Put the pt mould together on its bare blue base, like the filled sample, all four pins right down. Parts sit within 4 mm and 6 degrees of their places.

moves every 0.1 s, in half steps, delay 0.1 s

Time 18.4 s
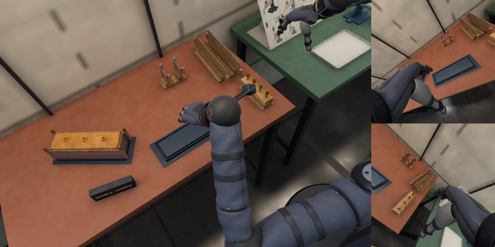C556 R567660433500600500436500577096t515488623i521606624m504606625r487607622l472604602e652634450 L489669358500600500563500423096t515512623i521394624m504394625r487393622l472396602e510670277

hold
B500500503
B500500510
B500500520
L499500497 B500500531
R498500496 B500500541
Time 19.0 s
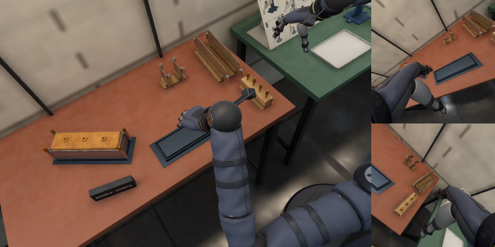C556 R562660429500600500432500574096t515488623i521606624m504606625r487607622l472604602e645634451 L488669350500600500568500426096t515512623i521394624m504394625r487393622l472396602e513670270

L499500495 B500500549
B500500556
B500500563
B500500569
R499498497 B500500573
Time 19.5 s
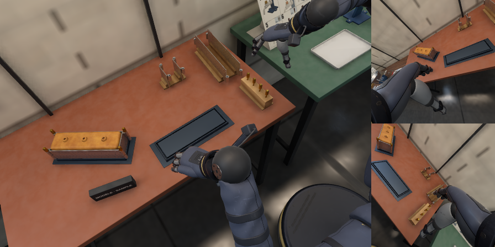C556 R541660408500600500418500557096t515488623i521606624m504606625r487607622l472604602e617634448 L486669315500600500582500443096t515512623i521394624m504394625r487393622l472396602e529670242

B500500577
L501500498 B500500579
B500500580
B500500579
B500500577
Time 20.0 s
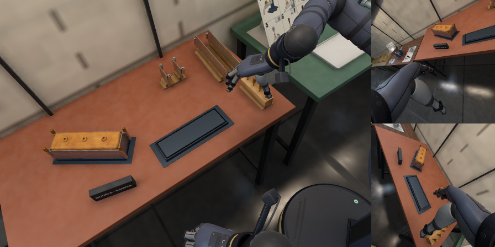C556 R521660374500600500405500530096t515488623i521606624m504606625r487607622l472604602e582634435 L497669269500600500595500470096t515512623i521394624m504394625r487393622l472396602e559670212

B500500573
B500500569
B500500564
B500500557
R501500503 B500500549
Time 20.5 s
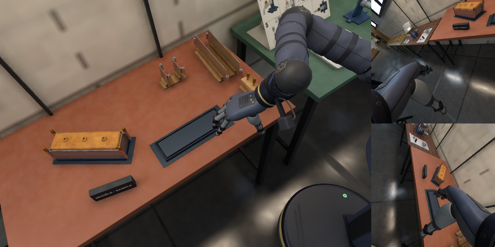C556 R513660339500600500400500503096t515488623i521606624m504606625r487607622l472604602e557634417 L518669232500600500600500497096t515512623i521394624m504394625r487393622l472396602e591670195

B500500540
L498498503 B500500531
B500500521
B500500511
R500500504 L500500504 B502500503
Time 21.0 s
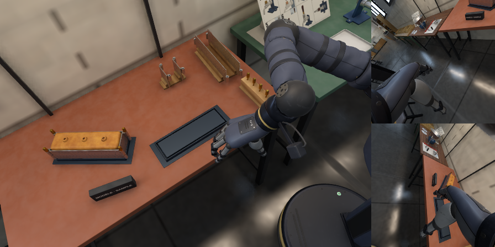C556 R512660328500600500400500494096t515488623i521606624m504606625r487607622l472604602e548634407 L526669221500600500600500506096t515512623i521394624m504394625r487393622l472396602e604670190

B510500500
B521500500
B531500500
B540500500
B549500500
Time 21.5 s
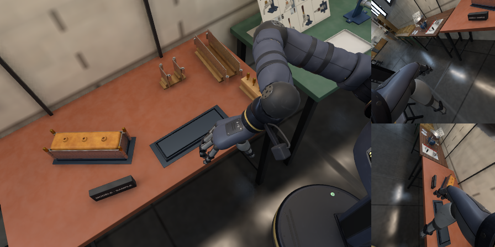C556 R499660328500600500400500494096t515488623i521606624m504606625r487607622l472604602e535634407 L514669221500600500600500506096t515512623i521394624m504394625r487393622l472396602e592670190

B556500501
B561500501
B565500501
B566500501
B566500501
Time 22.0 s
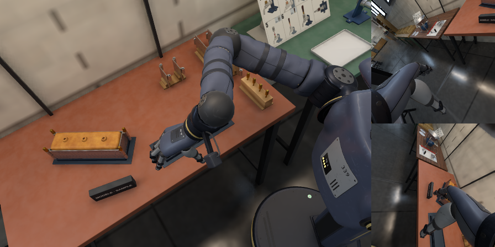C556 R465660325500600500400500494096t515488623i521606624m504606625r487607622l472604602e501634404 L480669219500600500600500506096t515512623i521394624m504394625r487393622l472396602e558670188

B564500501
B560500501
B554500501
L503498499 B548500501
B539500500
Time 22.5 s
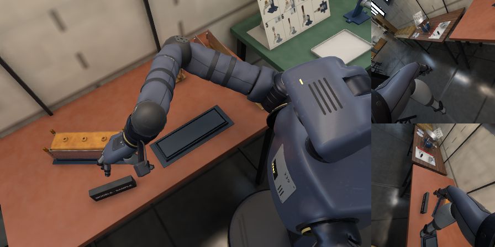C556 R433660323500600500400500494096t515488623i521606624m504606625r487607622l472604602e469634402 L448669216500600500600500506096t515512623i521394624m504394625r487393622l472396602e527670186

L504498500 B529500500
B519500500
hold
B501500496
B499500489
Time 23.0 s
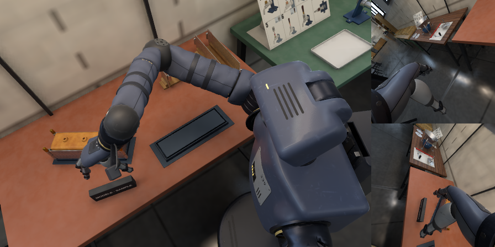C556 R425660323500600500400500494096t515488623i521606624m504606625r487607622l472604602e461634402 L439669216500600500600500506096t515512623i521394624m504394625r487393622l472396602e518670185

B500500481
B500500473
R495502504 L495502504 B500500464
L498500503 B500500457
B500500451
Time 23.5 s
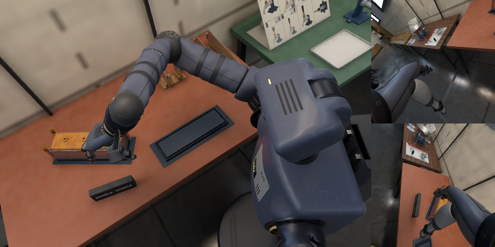C556 R426660338500600500400500505096t515488623i521606624m504606625r487607622l472604602e470634412 L428669230500600500600500495096t515512623i521394624m504394625r487393622l472396602e503670190

R503500502 B500500445
B500500438
L498500503 B500500433
R501500503 B500500429
B500500425
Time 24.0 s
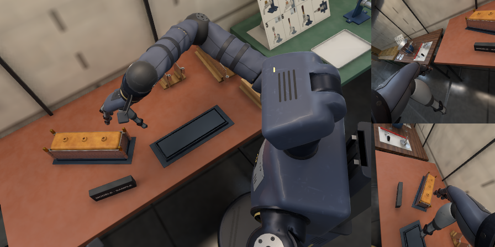C556 R435660372500600500405500532096t515488623i521606624m504606625r487607622l472604602e495634430 L408669267500600500595500468096t515512623i521394624m504394625r487393622l472396602e473670207

B500500422
B500500420
B500500418
B500500417
L502498501 B500500418
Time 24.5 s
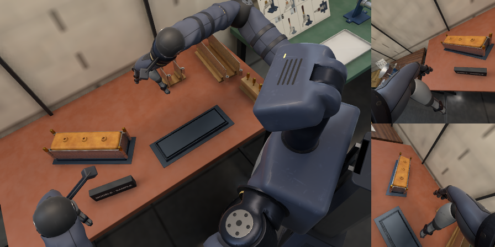C556 R454660403500600500417500556096t515488623i521606624m504606625r487607622l472604602e531634443 L399669310500600500583500444096t515512623i521394624m504394625r487393622l472396602e442670237

R502500501 B500500419
B500500421
B500500423
B500500427
B500500431
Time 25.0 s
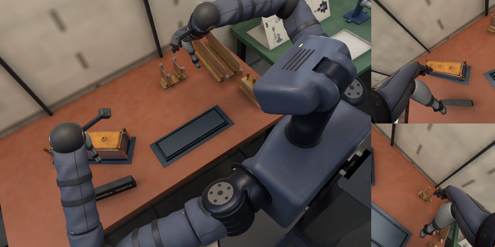C556 R482660429500600500438500578096t515488623i521606624m504606625r487607622l472604602e568634445 L403669356500600500562500422096t515512623i521394624m504394625r487393622l472396602e422670274

B500500437
B500500442
R498498499 L499500497 B500500448
B500500455
L499500497 B500500463
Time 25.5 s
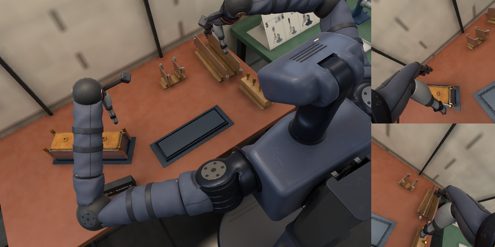C556 R509660443500600500457500590096t515488623i521606624m504606625r487607622l472604602e594634440 L415669390500600500543500410096t515512623i521394624m504394625r487393622l472396602e415670304

R499500497 B500500470
B500500478
R498500499 B500500486
R497500498 L498500496
hold
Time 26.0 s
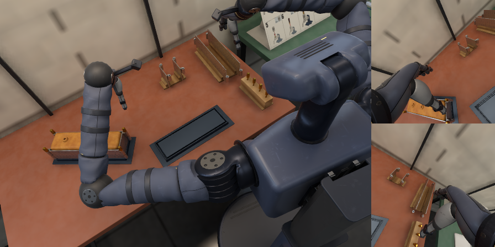C556 R516660445500600500462500593096t515488623i521606624m504606625r487607622l472604602e602634436 L419669398500600500537500407096t515512623i521394624m504394625r487393622l472396602e414670313

hold
hold
hold
hold
R499506509499506502500t500507501i500493501m500492500r500493500l500495503 L502514489
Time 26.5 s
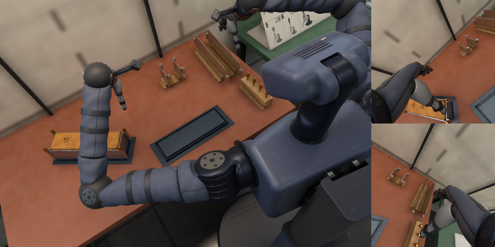C556 R515660445500600500462500593096t515488623i521606624m504606625r487607622l472604602e602634437 L419669397500600500538500407096t515512623i521394624m504394625r487393622l472396602e414670313

R499514518501514503500t500512501i500488501m500488500r500488500l500491505 L503532476
R498524529502522504500t500512501i500487501m500488500r500488500 L506548464
R499530539503528507500t500512500i500488500m500488500r500488500l501490504 L508558456
R500534547503532507500t500512500i500489500m500488500r500488500l501490503 L510550461
R500536549503536507500t500513500i500489500m500488500r500488500l501491502 L507534474
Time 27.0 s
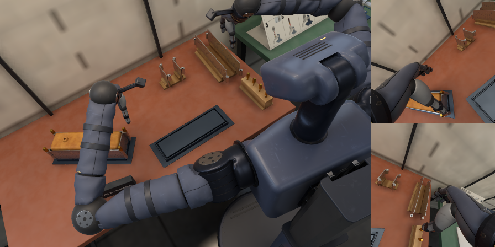C556 R515666454496600502483498599068t515505624i521587626m504589625r488589622l473591608e600637438 L420681388500600500538500407096t515512623i521394624m504394625r487393622l472396602e418661291

R499538551503536507500t500513500i500489500m500488500r500488500l500487501 L503518488
R497540552505536508500t500511500i500489500m500488500r500488500l500488500
R496540549505536508500t500510500i500488500m500488500r500488500l500489500
R497536547506536506500t500509500i500488500m500488500r500488500l500489500
R497536547506534506500t500509500i500494500m500495500r500495500l500496500
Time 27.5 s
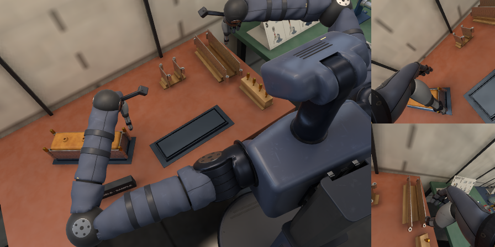C556 R514677468491599508518494598033t515522624i521570626m504570625r488570622l473573609e594642439 L421684386500600500538500407096t515512623i521394624m504394625r487393622l472396602e420657287

R499538548507534504500t500503500i500495500m500495500r500495500l500496500
R498538550507536504500t500503500l500497500
R496538549507536504500t500502499i500497499m500498499
R496536549507536504500t501510498i500494499m500497499
R497538547507536504500t500502500i500499500m500499500
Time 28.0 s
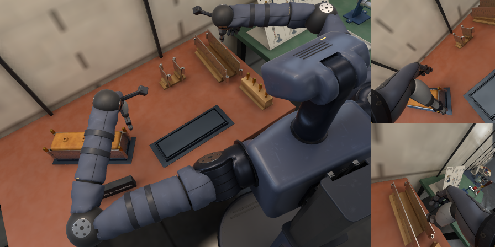C556 R513687482491598516550491586020t515529624i521563625m504565625r488566622l473568609e584648438 L421683386500600500538500407096t515512623i521394624m504394625r487393622l472396602e420657287

R497538547510534503500t500506499i500497499m500498500
R497544547508534502500t499497501i500503500m500501500
R495550546508534502500m500501500
R497556540509530501500i500503501
R498550527506520501500
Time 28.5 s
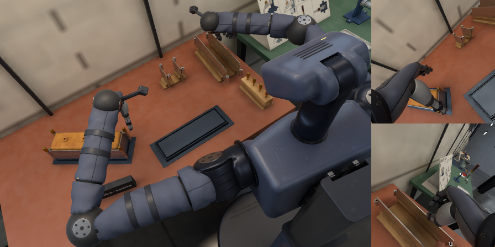C556 R512702496496596526576486564020t515529624i521565625m504565625r488565622l473568609e570656435 L421684386500600500538500407096t515512623i521394624m504394625r487393622l472396602e420657287

R499538513502510501500
R501520505
hold
hold
hold
hold
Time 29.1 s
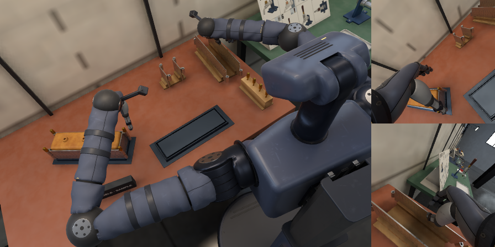C556 R512706497496596526577486562020t515529624i521565625m504565625r488565622l473568609e567659434 L421683386500600500538500407096t515512623i521394624m504394625r487393622l472396602e420657287

R500512500
R501526498t500504500i500495500m500496500r500495500l500495500
R501536498t500505500
R500538500i500494500m500496500r500495500l500494500
R500536500t500504500i500494500m500495500r500494500l500494500
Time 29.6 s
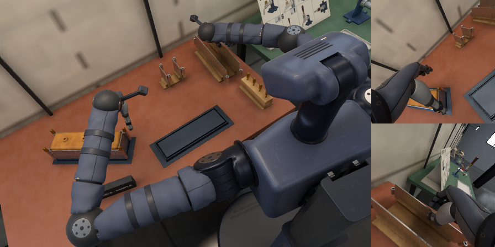C556 R512713497496596526577486562012t515533624i521560626m504561625r488561622l472563609e567662434 L421683386500600500538500407096t515512623i521394624m504394625r487393622l472396602e420657287

R500528500t500504500i500494500r500495500l500494500
R500514500t500504500i500494500m500495500r500494500l500494500
Rt500504500i500499499m500495500r500494500l500494500
Rt500504500m500495500
Rt500504500i500500499m500495500
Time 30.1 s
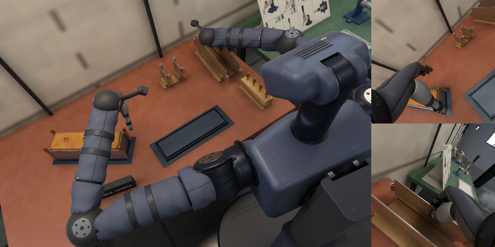C556 R512716497496596526577486562001t515539625i521557626m504554625r487552622l472553610e566664433 L421683386500600500538500407096t515512623i521394624m504394625r487393622l472396602e420657287

Ri500499500m500499500r500498500l500498500
Rt501506498i500495499m500499499r500498500
Rt501511495i499491497m500497498
Rt502516493i499489495m500495497
R500496500t501515494i499489496
R500480500r500498499l501499500
R500458500
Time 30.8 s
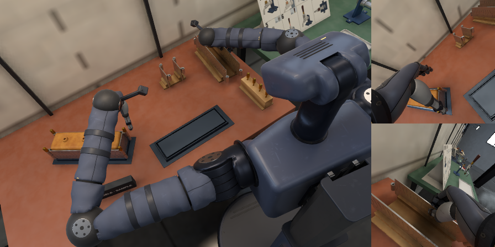C556 R511716497496596526577486562000t515541624i521556625m504553625r487550622l472552610e566664433 L421684387500600500538500407096t515512623i521394624m504394625r487393622l472396602e420657287

R501430498
R502408497r501497499
R501398491503498499500
R495400481502492501500e512452503
R486424454500480500500e531464507
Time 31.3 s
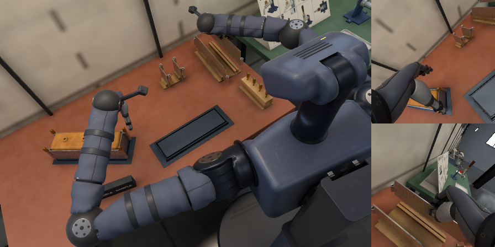C556 R511695496496596527577486563000t515541624i521556626m504552625r488549622l473551610e568652434 L421683386500600500538500407096t515512623i521394624m504394625r487393622l472396602e420657287

R480452429500470500500
R478476417500464500500
R478488414500464500500e536468506
R476496413498464499500
R475498414498464499500
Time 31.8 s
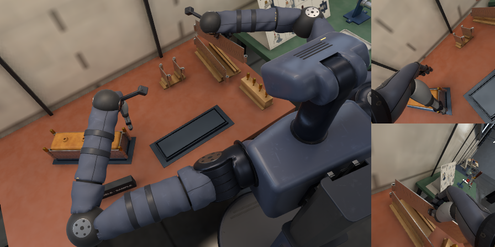C556 R505685476488596525555485582000t515541624i521555626m504552625r488549622l473551610e578644436 L421683387500600500538500407096t515512623i521394624m504394625r487393622l472396602e420657287

R475500414498462499500
R477500415500462500500
R475500414499464502500
R475498414497464501500
R475498414498464499500
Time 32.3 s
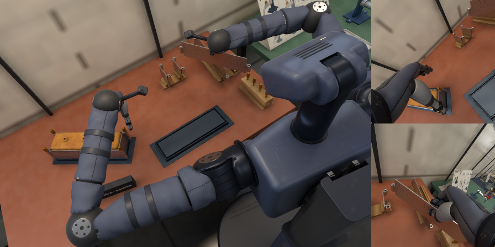C556 R498686452480596519523486596000t515541624i521555626m504552625r488549622l473551610e581643436 L421683387500600500538500407096t515512623i521394624m504394625r487393622l472396602e420657287

R475498414500464500500
R475498414500462500500
R477496415498462499500
R477498415498464499500
R477498415499464502500
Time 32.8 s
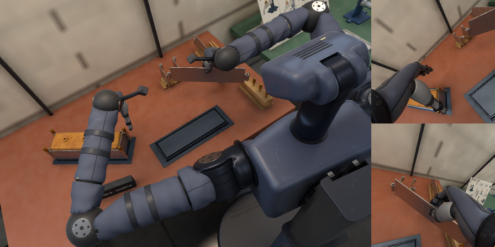C556 R491686426475596510485486598000t515541624i521555626m504552625r488549622l473551610e577641435 L421683386500600500538500407096t515512623i521394624m504394625r487393622l472396602e420657287

R475498414499464502500
R474498416500464500500
R474498416500462500500
R476498417500464500500
R477504415498464499500
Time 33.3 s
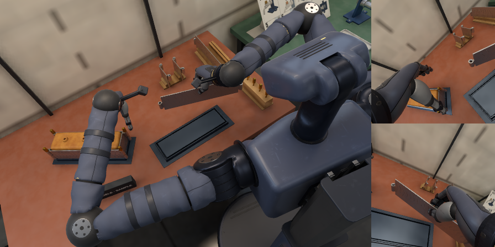C556 R484686405473596502455485588000t515541624i521555626m504552625r488549622l473551610e570641432 L421683386500600500538500407096t515512623i521394624m504394625r487393622l472396602e420657287

R476514417498464499500
R478538425499468502500
R483562440499474502500e466550494
R490580466500484500500e477570503
R497584489t500515494i499489496m501497499r500499499e486580503
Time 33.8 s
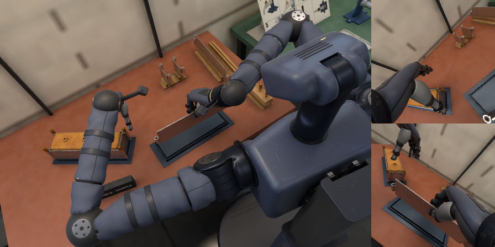C556 R478696385474596494432486572000t515541624i521555626m504552625r488549622l473551610e562651430 L421684386500600500538500407096t515512623i521394624m504394625r487393622l472396602e420657287

R502568501e498584508
R502546501e502570504
R503520499e502534501
R503504499
hold
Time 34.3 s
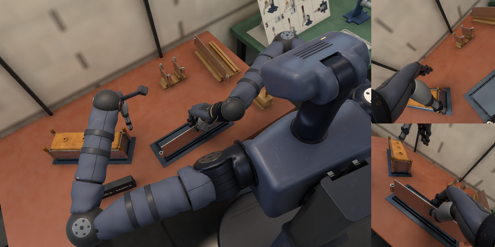C556 R479710384474596494431486571000t515541624i520555626m504553625r488549622l473551610e561664431 L421684386500600500538500407096t515512623i521394624m504394625r487393622l472396602e419657287

hold
hold
hold
hold
hold
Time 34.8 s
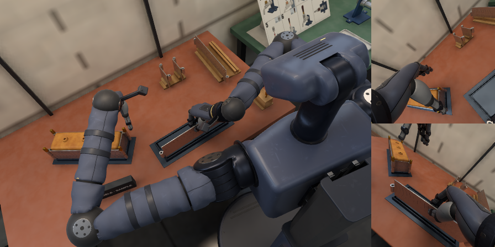C556 R478710384474596494431486571000t515541624i520555626m504553625r488549622l473551610e561664431 L421683386500600500538500407096t515512623i521394624m504394625r487393622l472396602e419657287

hold
R501500498501500498500
R504502498501500494500
R505504496502502492500
R502504497504502493500
R501506498
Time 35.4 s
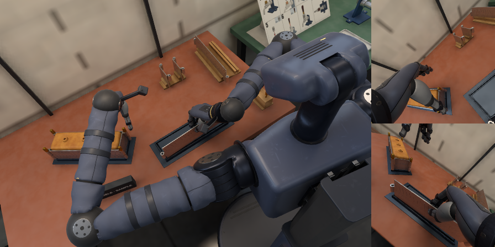C556 R479711384478598496431488572000t515541624i520555626m504553625r488549622l473551610e559663430 L421683386500600500538500407096t515512623i521394624m504394625r487393622l472396602e419657287

R501508503
R499508506e505514503
R496508507e507526504
R499508502499500502500e506532501
R500506496499500502500e504528500
